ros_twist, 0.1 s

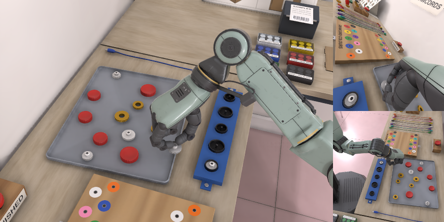R 480 -198 42, 1 0 -100, 94 34 1, 0, tips 22 43 129, 25 66 131, 8 53 81, -13 50 72. Camera 563 356 681, -8 -72 -69, -100 6 5

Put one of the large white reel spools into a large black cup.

twist: {linear: {x: -0.202, y: -0.038, z: -0.001}, angular: {x: 0.00, y: 0.00, z: 0.00}}
gripper: {position: 0.000}
thumb: {thumb_x: 0.000, thumb_y: 0.012, thumb_z: 0.000}
index: {index_x: 0.000, index_y: 0.000, index_z: 0.000}
middle: {middle_x: 0.000, middle_y: 0.005, middle_z: -0.014}
ring: {ring_x: 0.000, ring_y: 0.002, ring_z: -0.012}
